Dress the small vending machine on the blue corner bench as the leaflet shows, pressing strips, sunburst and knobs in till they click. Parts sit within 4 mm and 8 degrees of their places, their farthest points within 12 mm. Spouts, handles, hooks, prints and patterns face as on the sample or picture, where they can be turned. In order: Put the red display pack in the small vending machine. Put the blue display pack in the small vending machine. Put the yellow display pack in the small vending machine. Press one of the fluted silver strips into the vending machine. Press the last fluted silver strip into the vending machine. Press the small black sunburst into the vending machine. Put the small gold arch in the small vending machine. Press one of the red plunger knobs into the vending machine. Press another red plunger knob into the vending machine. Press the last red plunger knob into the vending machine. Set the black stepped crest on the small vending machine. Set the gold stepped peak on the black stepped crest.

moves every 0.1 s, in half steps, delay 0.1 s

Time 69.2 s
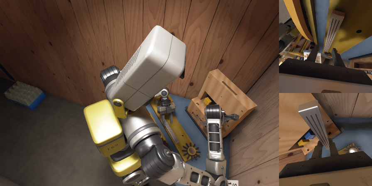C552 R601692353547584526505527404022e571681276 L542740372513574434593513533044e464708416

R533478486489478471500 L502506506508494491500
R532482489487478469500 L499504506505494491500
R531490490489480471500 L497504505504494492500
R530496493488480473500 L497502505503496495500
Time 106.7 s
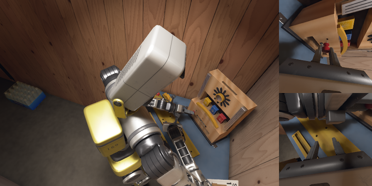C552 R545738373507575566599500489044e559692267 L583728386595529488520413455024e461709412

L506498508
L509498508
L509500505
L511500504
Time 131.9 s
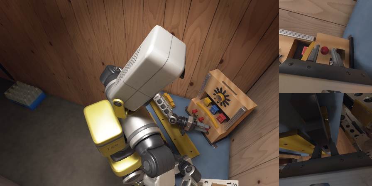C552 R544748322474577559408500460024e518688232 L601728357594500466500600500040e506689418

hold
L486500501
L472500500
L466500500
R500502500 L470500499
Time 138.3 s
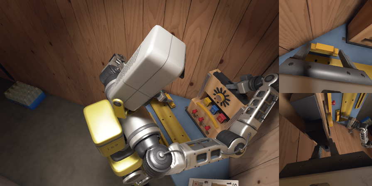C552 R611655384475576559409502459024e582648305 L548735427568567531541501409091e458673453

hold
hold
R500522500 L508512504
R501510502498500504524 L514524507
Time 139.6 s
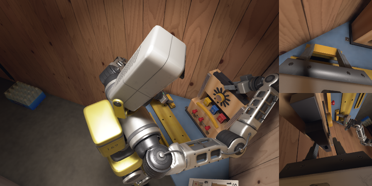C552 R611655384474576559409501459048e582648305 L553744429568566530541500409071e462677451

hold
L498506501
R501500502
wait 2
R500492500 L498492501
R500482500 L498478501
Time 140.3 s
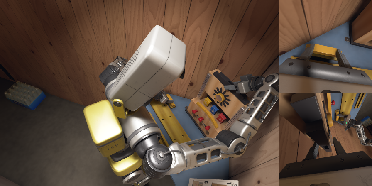C552 R611655384474576559409501459048e582648305 L553745429568567530541500409071e462677451

R502470499 L503460497
R500464497 L505452491
R500468497 L512440480499500498500
R502476499 L517430468497498497500
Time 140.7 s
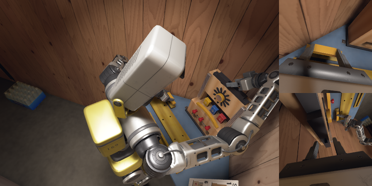C552 R612649383474576559409501459048e582644306 L554736428568567530541499409071e462674452

R502484499 L524420457497498497500
R502486499 L530414452497498497500
R500488497 L532410450e556490498
R500488497 L533410452497500497500
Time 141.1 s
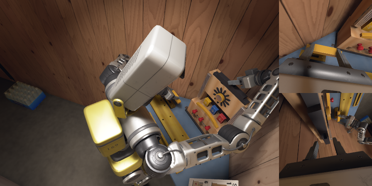C552 R612645383474576559409501459048e582641307 L559719419569566529542497409071e468673453

R495492494500502500500 L531410453497500497500
R487496487502502499500 L533408455
R477498478503502497500 L534408456499498498500
R469500471505504496500 L535408458
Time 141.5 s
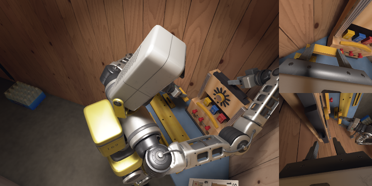C552 R610643381475576560409502460048e583642306 L566699409570566528542495409071e481670451

R458500462505506496500 L536408459499500498500
R449502454505504493500e503544435 L538408461499500498500
R442504449505504493500 L539408462
R441504448505504496500 L540406464499500498500
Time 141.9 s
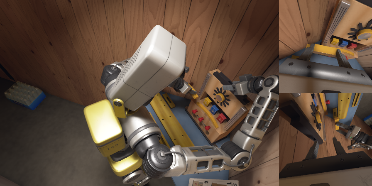C552 R601644373481575563407507463048e584651295 L573680401570565528542494410071e498665446

R442504449504502499500 L542408466
R446504454502500499500 L544410469500500500500
R453502459498498501500e495508453 L548410470
R460500461495496504500e497492453 L552410472503500500500
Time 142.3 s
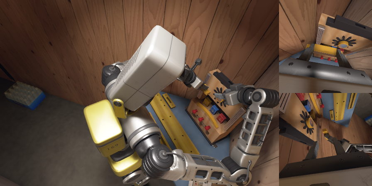C552 R589645362483574566407510465048e582658283 L583660394570566528543493410071e512655438

R462502461494494508500e498490463 L558414473503502500500
R461502459492492509500e497488468 L565420475504502502500
R464500462492492509500e497482461 L573434478503502503500
R468500467494494505500 L577450480504502502500
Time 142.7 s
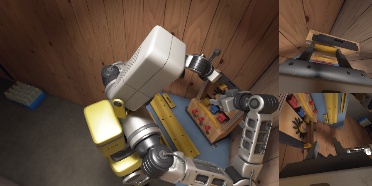C552 R580645354477576561408503461048e582657274 L596643388569566529542496409071e523641428

R475500476 L576474482504502502500
R483500486498498501500 L568492482504502502500
R492500494 L552504488
R497502497 L535508492
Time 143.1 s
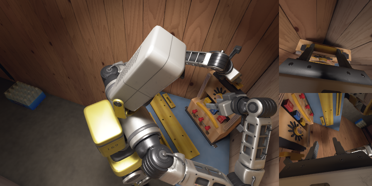C552 R576645349474577559409501459048e581655268 L611638384568567530541499409071e529633416

L516506497502500499500
R500500500 L504504499
hold
hold
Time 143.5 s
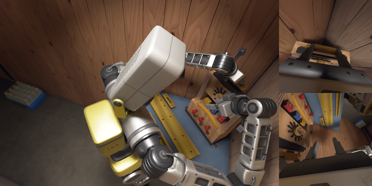C552 R576645349474577559409501459048e581655268 L614639383568567530541500409071e530633413

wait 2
L500500497
L501504494
L501506494
L500510497
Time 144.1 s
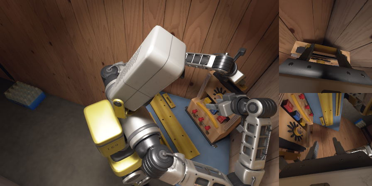C552 R576645349474577559409501459048e581655268 L614639383568567530541500409071e530633413

L499512498
L498512501
L500514500
L500514500
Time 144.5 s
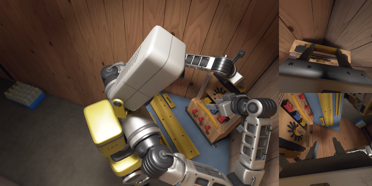C552 R576645349474577559409501459048e581655268 L613641382568567530541500409071e530634413

L500514500
L501512502
L500512500
L500516500
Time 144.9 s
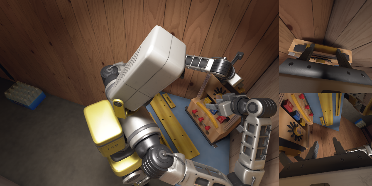C552 R576645349474577559409501459048e581655268 L613644382568567530541500409071e530636413

L503520500498500501500
L503526500
L503530500
L503532500
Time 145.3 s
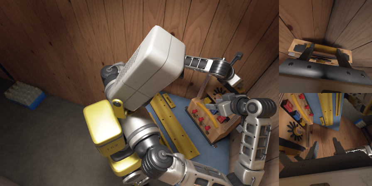C552 R575645349474577559409501459048e581655268 L613643382569565531541500409071e530636414

hold
hold
L504520502
L504510502497500505521
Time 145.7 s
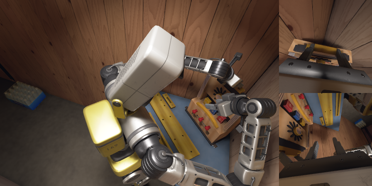C552 R575645349474577559409501459048e581655268 L613643382570564531541500409071e530636414

L504506502
L503502500
hold
L503500500498500501500
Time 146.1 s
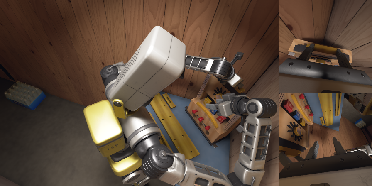C552 R576645349474577559409501459048e581655268 L614644382568566530541500409092e530636414

hold
L499496498
L493486498
L489472496
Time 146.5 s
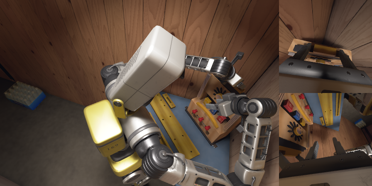C552 R576645349474577559409501459048e581655268 L613643382568567530541499409092e530635413

L484460493500502500500
L477456488497504500500
L467454486495506497500
L453458484492508496500
